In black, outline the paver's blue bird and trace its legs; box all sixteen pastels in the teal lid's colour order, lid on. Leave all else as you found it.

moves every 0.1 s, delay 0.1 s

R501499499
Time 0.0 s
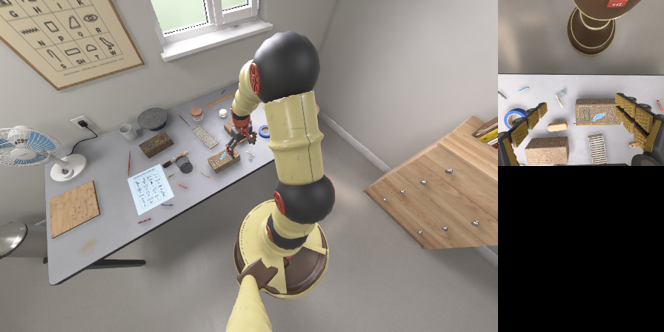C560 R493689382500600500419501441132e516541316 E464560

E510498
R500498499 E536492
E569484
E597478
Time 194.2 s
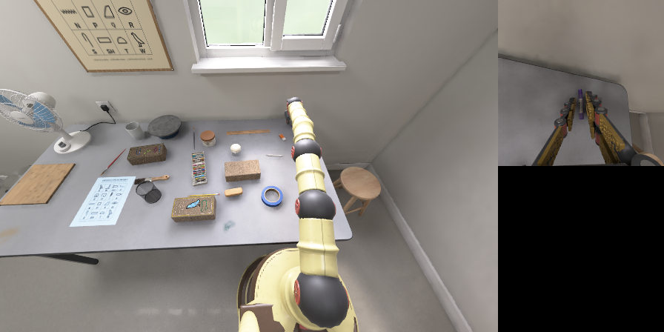C553 R576695497516583553594470518022e557623355 E497553

R500500497
R500502497
R500504497
R499504497
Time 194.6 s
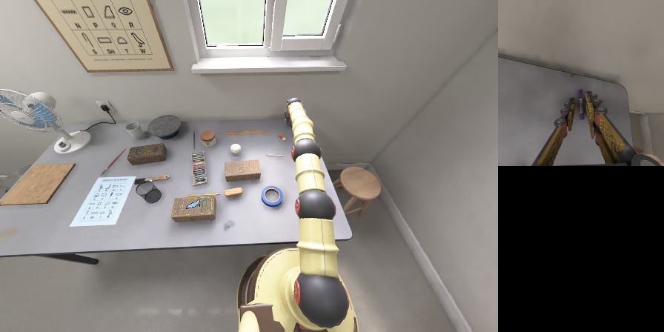C553 R576696497516583554594470518022e557623355 E497553

R499504496
R500504496
R500498496
hold
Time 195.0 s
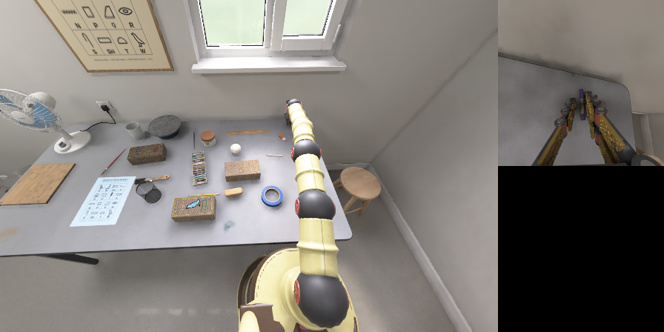C553 R576697497516582554594470518021e557624356 E497553

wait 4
R500498496500500500493
hold
hold
hold
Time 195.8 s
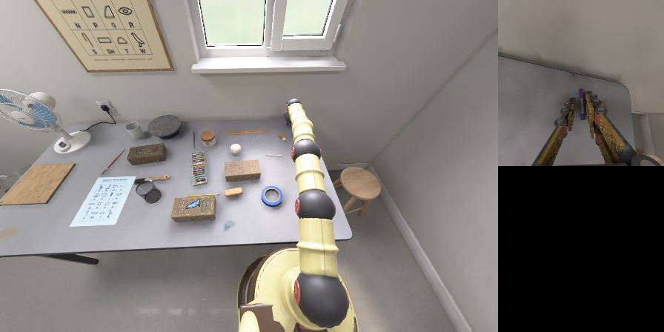C553 R576697497516583554594470518022e557624355 E497553

hold
hold
hold
hold
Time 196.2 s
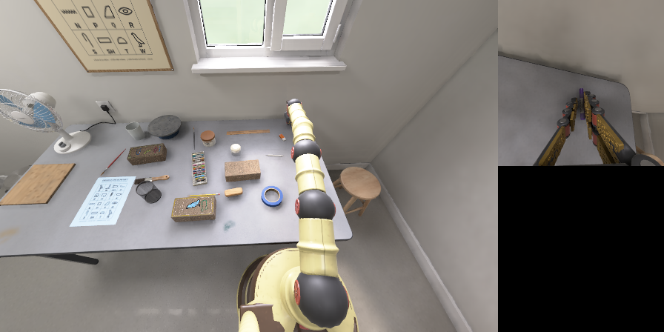C553 R576697497516583554594470518015e557624355 E497553

hold
R500499497
R500500497500500500493
R500500496
hold
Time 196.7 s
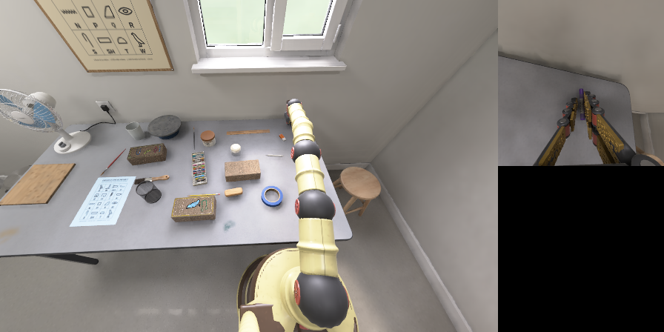C553 R576698497516583554594470518015e557625356 E497553

hold
hold
hold
hold
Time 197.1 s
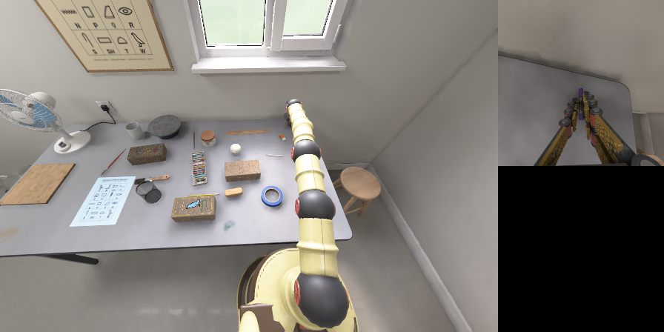C553 R576698497516583553594470518010e557624356 E497553

R500498497501500500497
R500498497501500500497
R500498496500500500497
hold
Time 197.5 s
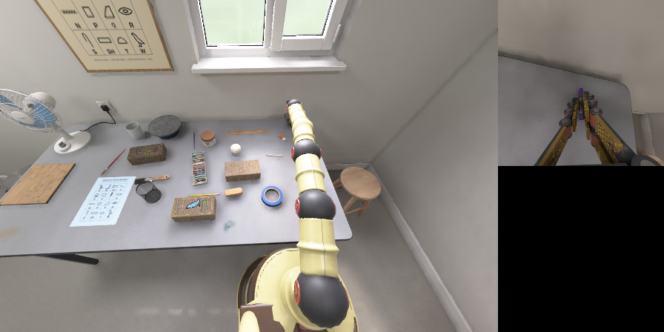C553 R576698497516583554594470518010e557624355 E497553

hold
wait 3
R500498496
hold
hold
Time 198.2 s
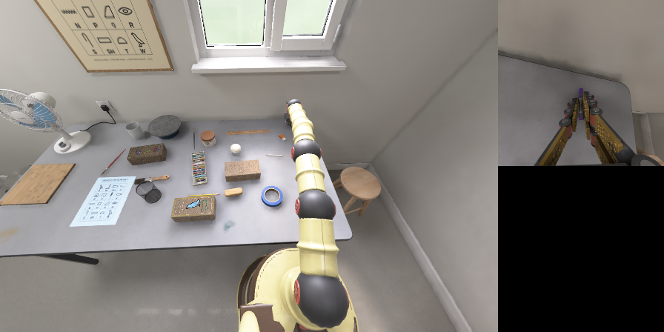C553 R576698497516583554594470518010e557623355 E497553

R500498496
hold
R498495496
R496488495
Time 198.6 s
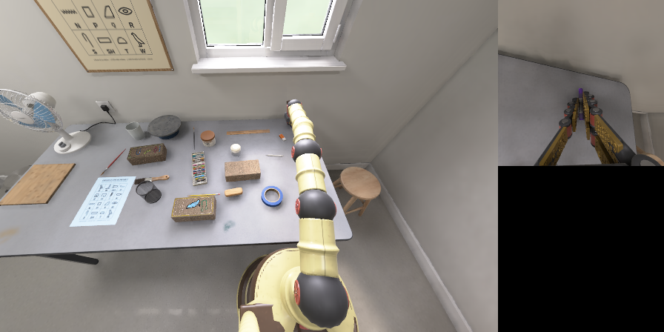C553 R576698496516583554594470518010e557623355 E497553

R487480490500499500500
R473473481498496499500
R458472472495493499500
R448478466493490499500
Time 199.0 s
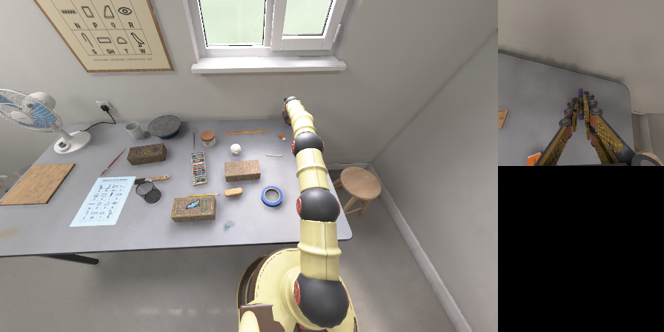C553 R566689490514584553592469524009e552606351 E497553

R442486463492487500500
R440490462491485500500
R439489462490483500500
R439489462489482500500
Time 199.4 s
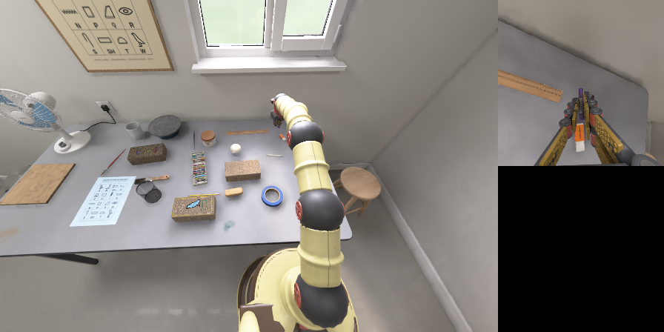C553 R545685477507588546586472542009e546593345 E497553

R440488463490480501500
R440489462490479502500
R440489462490478503500
R439489462491477504500
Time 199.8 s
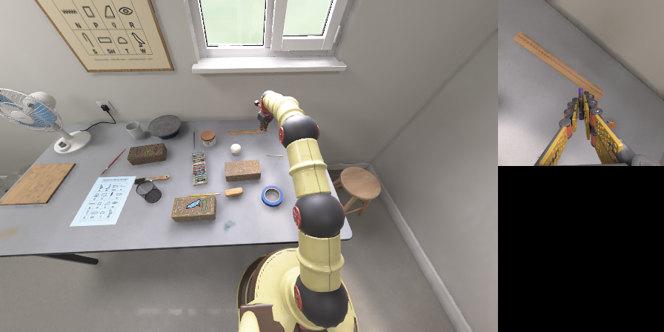C553 R520681462495594534571479567009e537583339 E497553

R439488463492476505500
R439489462492476505500
R439490462493476506500
R439493462494476507500
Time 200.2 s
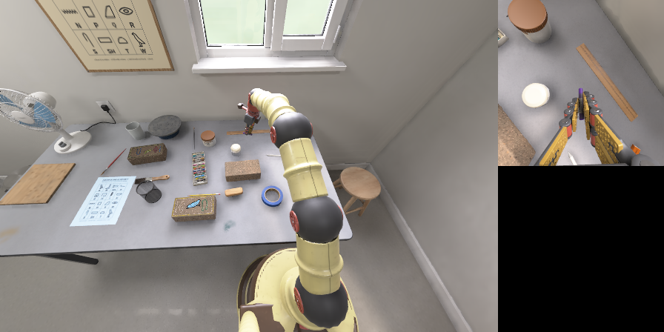C553 R492676445480596519542491590009e529577334 E497553

R439495462495477508500
R439497462496478508500
R440501462497479509500
R440506463497479509500
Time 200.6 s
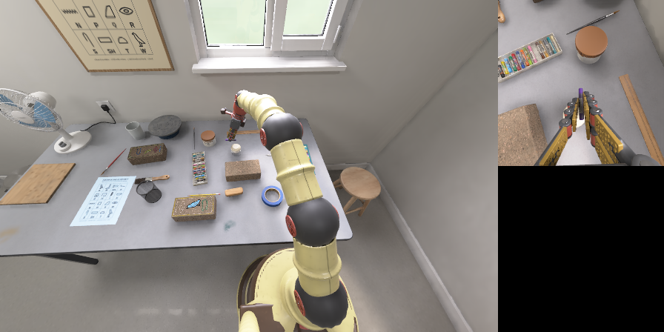C553 R470676432468595507517498599009e523576332 E497553

R441511463498481509500
R442515464499483509500
R445515466499485508500
R451513469499488507500
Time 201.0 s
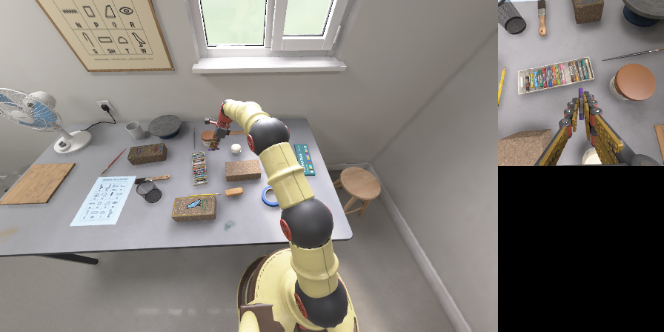C553 R446681417458591495491501600009e515579330 E497553

R459511474500491506500
R468509479500494505500
R477506484500496504500
R485504489500497503500
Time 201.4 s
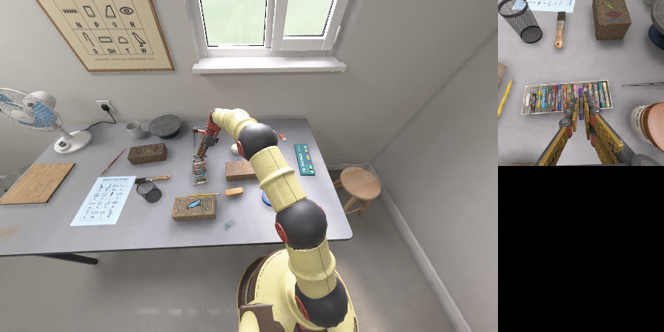C553 R429687407453587490479500598010e507583329 E497553

R492501494
R497499497
hold
hold
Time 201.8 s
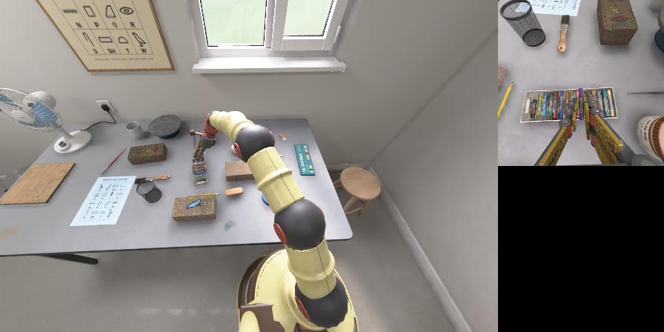C553 R427687405452587489478500597009e506583328 E497553

hold
hold
R501498500
R502498501
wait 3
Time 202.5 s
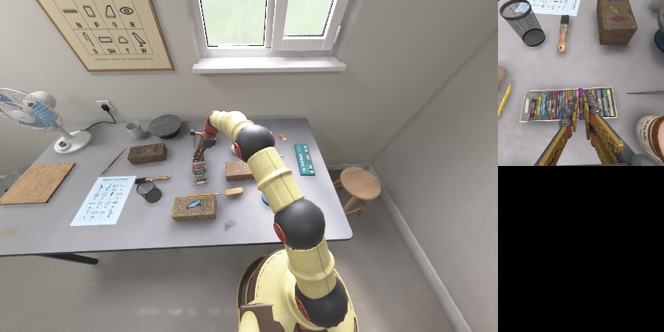C553 R427688406451587489478500597009e506583329 E497553

R499504500
R498511500
R498514500500499500500
R499510500500499500506
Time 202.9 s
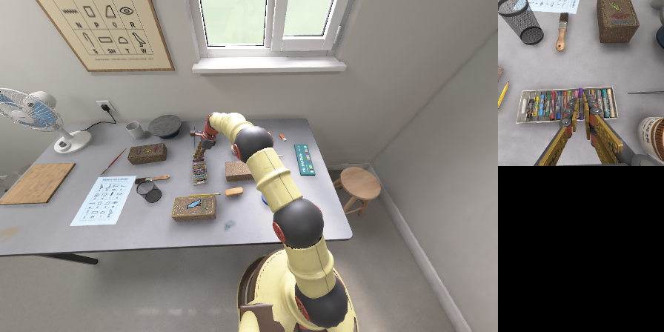C553 R426692406452587488477500597010e505586330 E497553

R501504499
hold
hold
hold
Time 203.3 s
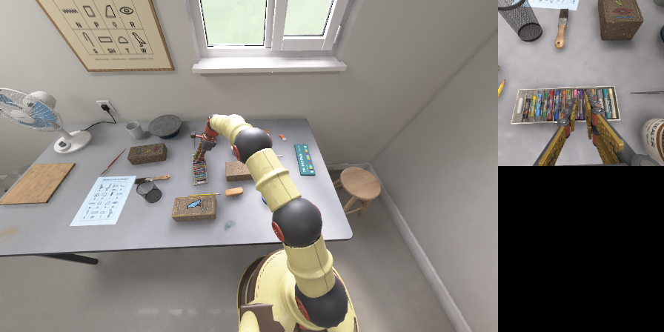C553 R426693406452587488476500597016e505587330 E497553

hold
R502490499
R506481499501500500540
R521470500502498500540
R538466500503496499540
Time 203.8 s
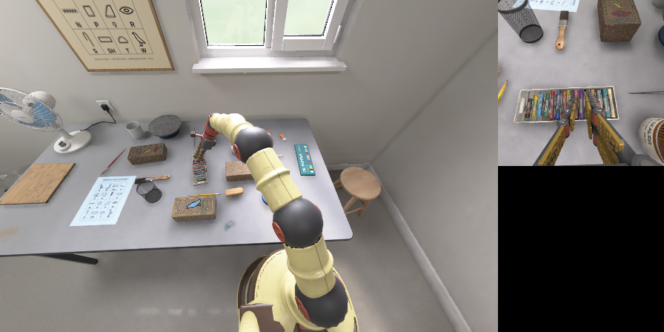C553 R427690406452587489477500597016e506585329 E497553

R554466502504493498540
R563471501506490496540
R569481502507487495540
R572488502508485495540
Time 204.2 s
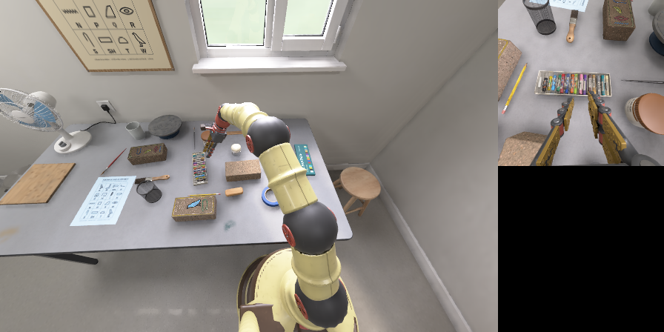C553 R450677407456589491466493594039e519571324 E497553

R573494502508484495540
R574497502508483494540
R574499501508482493540
R574499501508481492539
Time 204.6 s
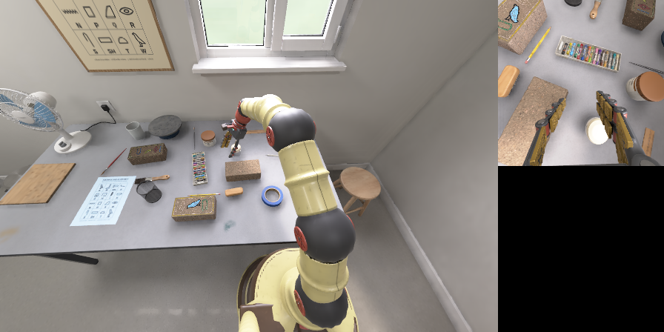C553 R479675409464593492445485582075e530565321 E497553

R573498501508480492500
R574498502508479492500
R574499502507479492500
R574499502507479492500
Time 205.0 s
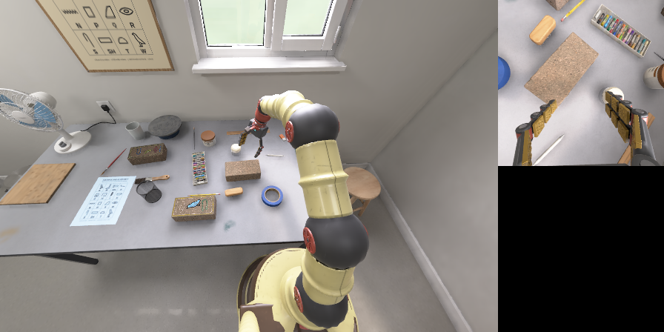C553 R508675409475597495423483561109e540561319 E497553

R574501501506480492500
R574504501505480492500
R573509501504481492500
R573511502504482492500
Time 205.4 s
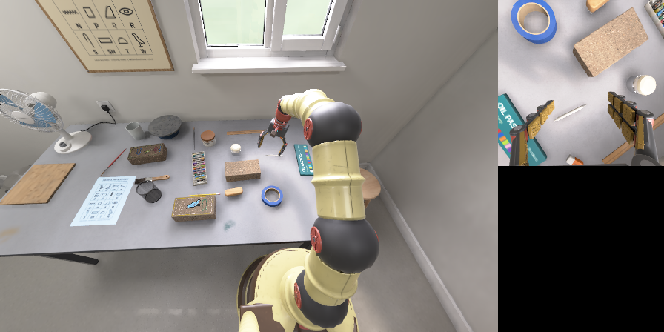C553 R538676411485599497407487535110e549561319 E497553

R572513502504483492500
R570513502503484493500
R564512501502487494500
R556510501501490495500
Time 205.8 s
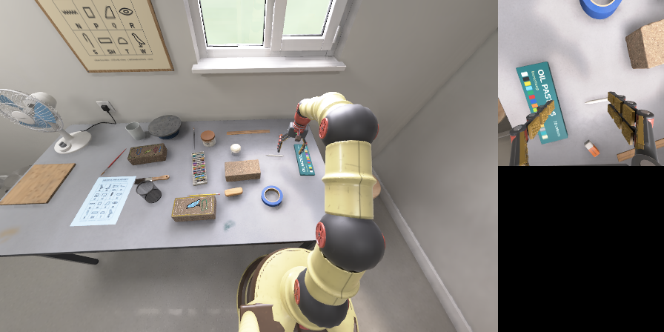C553 R563681412494600499401494515110e556563320 E497553

R545507501501493496500
R535506500501494496500
R524504499
R514502499501498498500
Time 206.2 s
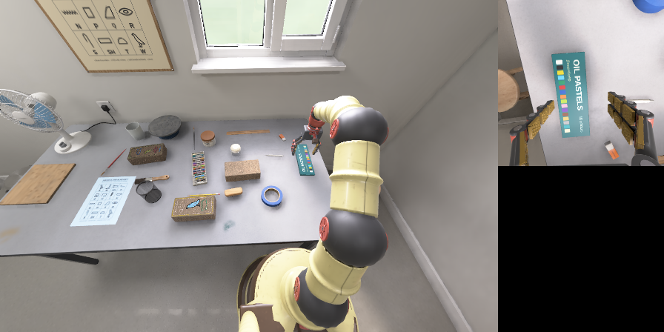C553 R583685412499600500400499502110e564566321 E497553

R507500500
hold
hold
hold
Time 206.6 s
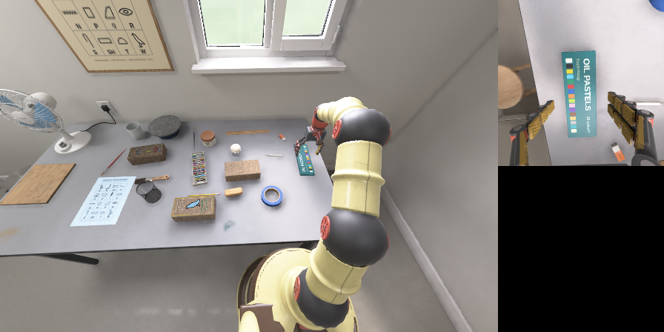C553 R586686412500600500400500501110e565566322 E497553

hold
hold
R498498499
hold
hold
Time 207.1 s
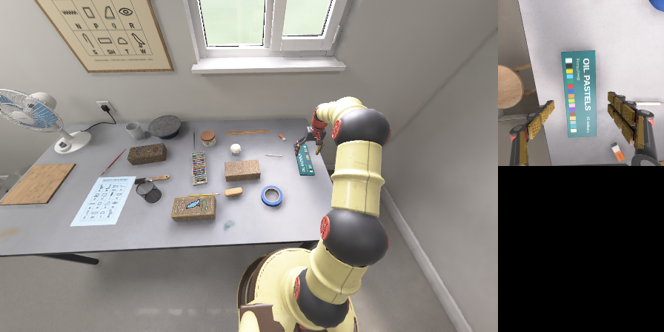C553 R585685412500600500400500501110e565566321 E497553

hold
R500507502
R501516505
R501526505
R500528505500500500470
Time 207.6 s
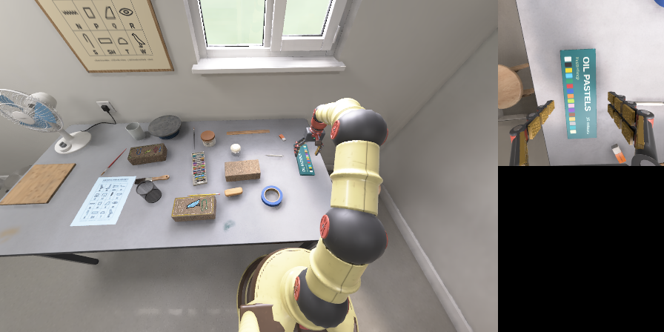C553 R586689414500600500400500501110e565569324 E497553

R500523502
R500513500
R500504498
hold
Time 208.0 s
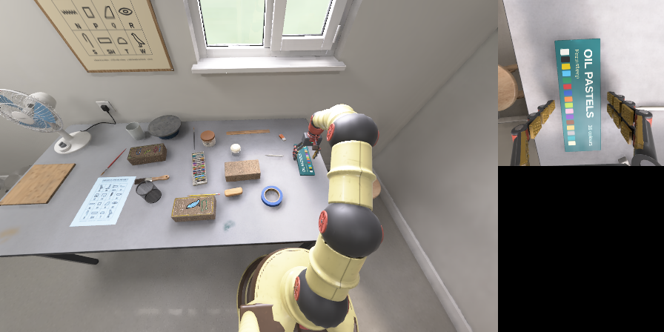C553 R586699415500600500400500501105e566574327 E497553

hold
hold
hold
R498491499
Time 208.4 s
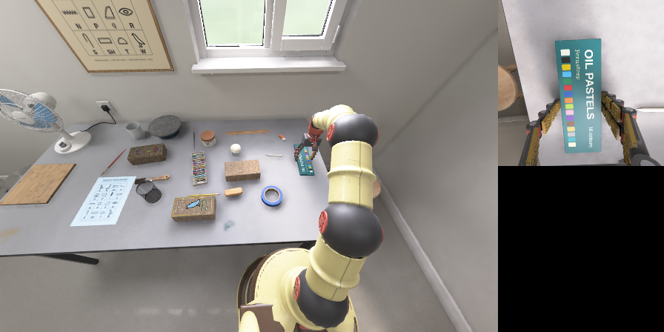C553 R586699415500600500400500501084e566574327 E497553

R494482499500500500494
R480470499500499500500
R464465498
R446467498500498500500
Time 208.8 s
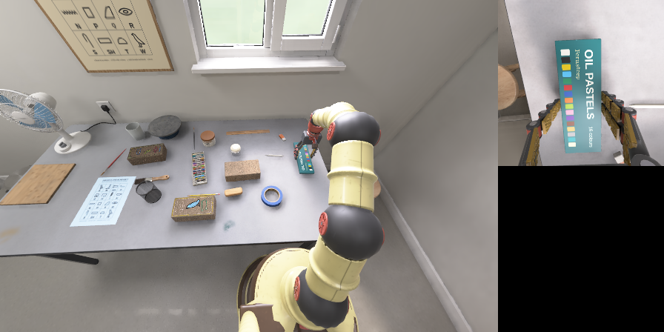C553 R580691414500600500400500500084e562568324 E497553

R435473498500497500500
R430478497499496500500
R430479498499496501500
R430483498500496501500
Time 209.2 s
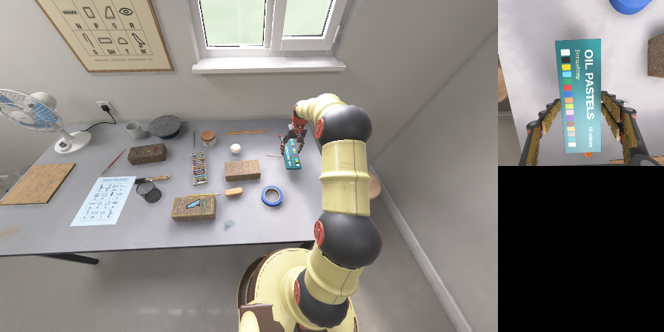C553 R555681414501600500400501496084e549563320 E497553

R429487497500496501500
R428493496500496501500
R428496497499496501500
R429497498500495501500
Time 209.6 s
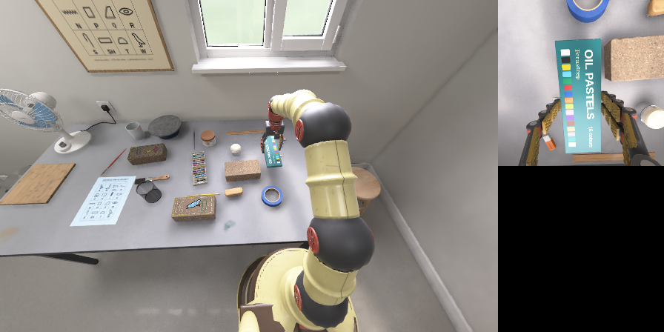C553 R529677413501600500400501491084e540561319 E497553

R429496498500495501500
R429496497500495501500
R429496497500496501500
R429497497500496501500
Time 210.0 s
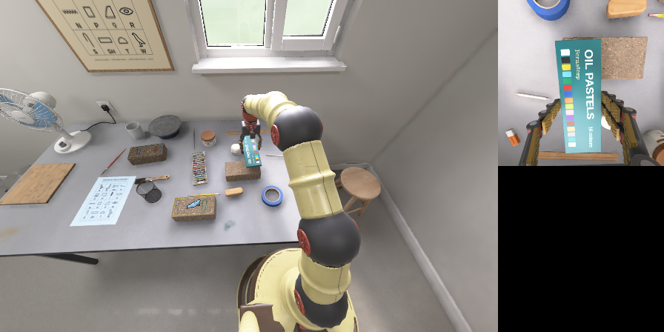C553 R496676413501600500401501483084e523566321 E497553

R431497497500496502500
R437497497500497501500
R445496498500498501500
R456497498501498501500
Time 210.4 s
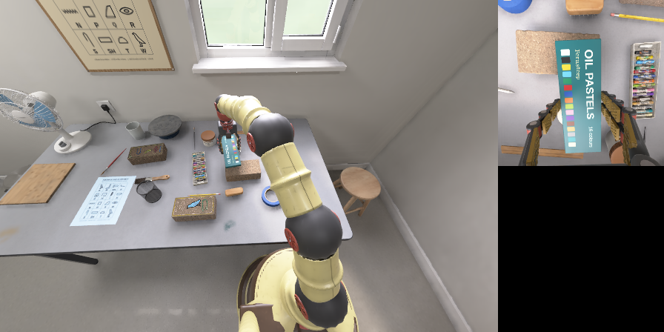C553 R468675412501600500402501479084e510572323 E497553

R466497498
R478497498
R487497499500500501500
R495499499
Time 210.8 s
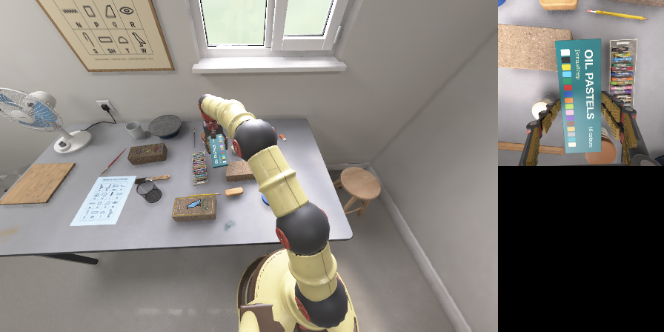C553 R456674411501600500403501478084e506575323 E497553

hold
hold
hold
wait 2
R502498499
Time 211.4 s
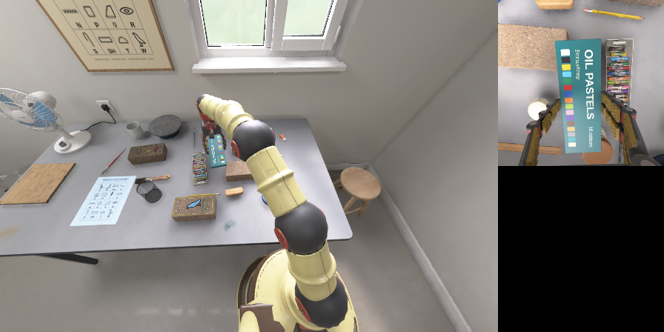C553 R454675411500600500403500477084e505576324 E497553

hold
hold
hold
R498501494
R493505489499499501500
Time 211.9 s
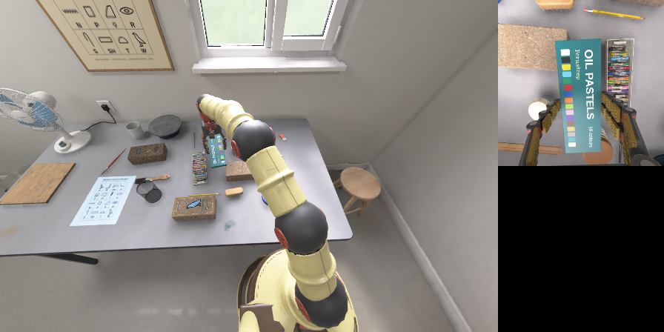C553 R454675411500600500403500477084e505576324 E497553

R485510483499499503500
R478514481498499504500
R473517483497499505500
R470518487497499505500
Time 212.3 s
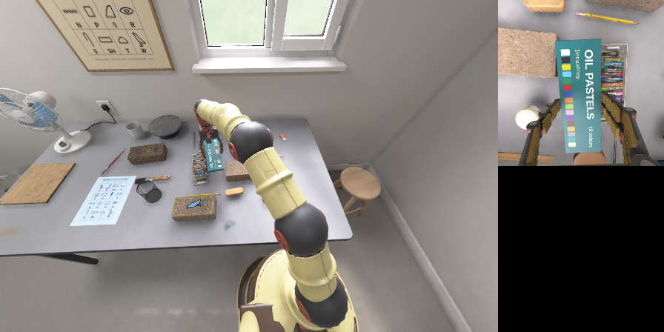C553 R448679406497600498403497476084e503576322 E497553

R468518491497499505500
R469518491497500505500
R474517493498500504500
R481515494499500503500
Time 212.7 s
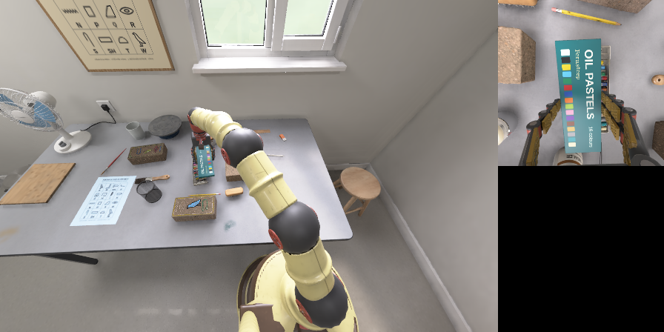C553 R435688402491599493404490476084e497583324 E497553

R489511496
R494507497
R497502497
R498499497
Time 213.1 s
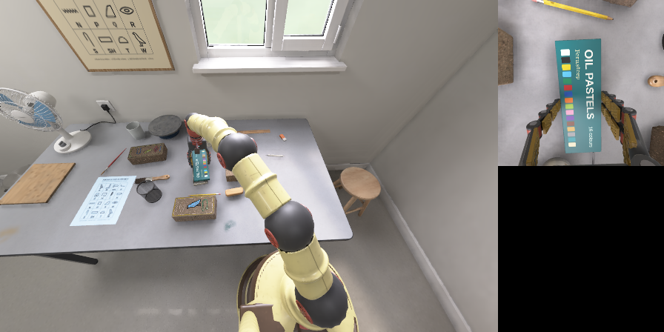C553 R429694400489599492404488476084e494587325 E497553

R499497496
R498498494
R498498493
R498498493
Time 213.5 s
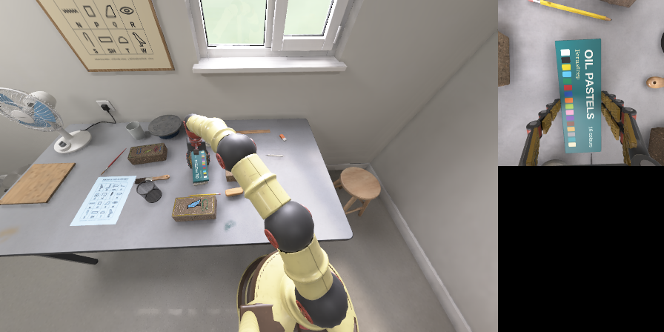C553 R428694398489599492404487476084e493587324 E497553

R498498494
R499498495
R500500496502500498500
R500502498503500495500
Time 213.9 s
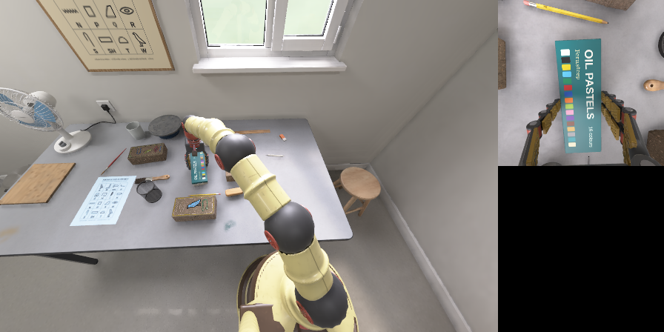C553 R427694397489599493404487476084e493586323 E497553

R500503498504500494500
R500503499504500494500
R501502499504500495500
R501500500503500496500
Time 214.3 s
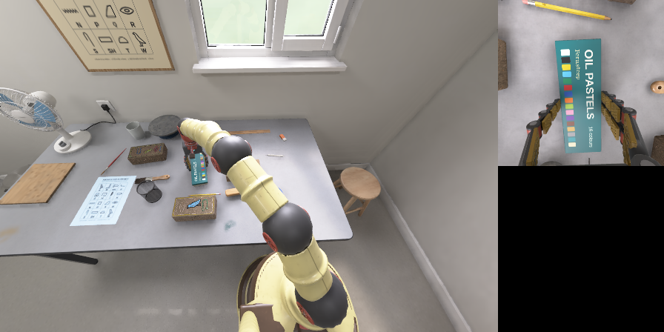C553 R427696396497600498403497475084e490587321 E497553

hold
hold
hold
hold
R501500499
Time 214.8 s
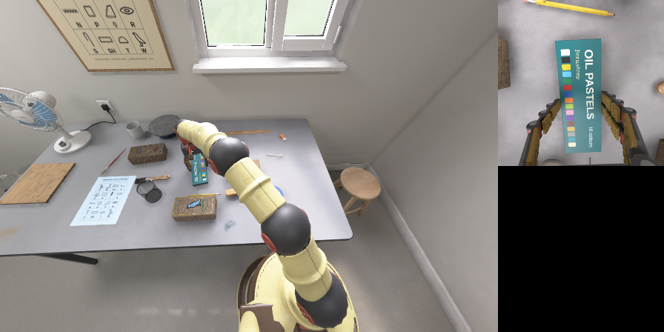C553 R427696397500600500403500475084e489587321 E497553

R501503499
R501505499
R501504499
R501498499
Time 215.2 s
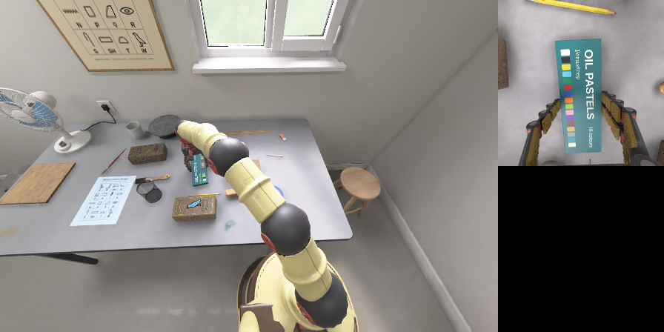C553 R426697397500600500403500475084e489588321 E497553

hold
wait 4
R501498498500500500523
hold
hold
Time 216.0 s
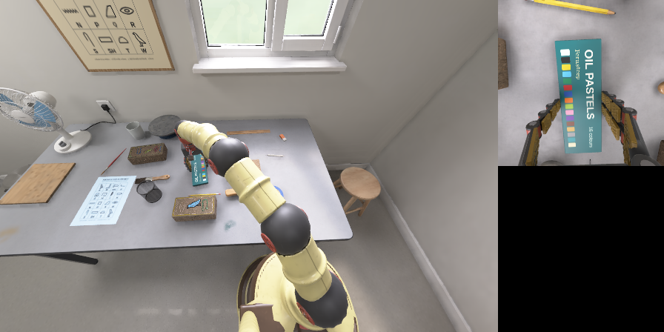C553 R426697397500600500403500475084e489588321 E497553

hold
hold
hold
hold
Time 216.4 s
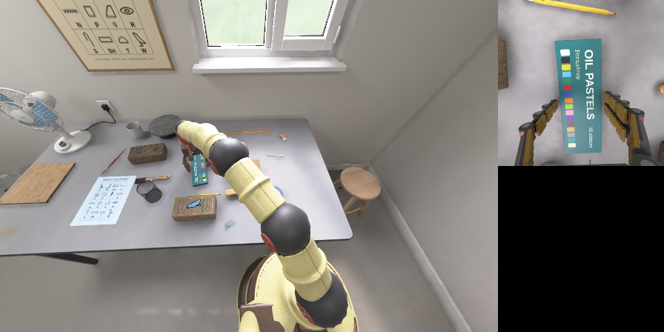C553 R426697397500600500403500475101e489588321 E497553

hold
R502495499
R502486498
R505475495
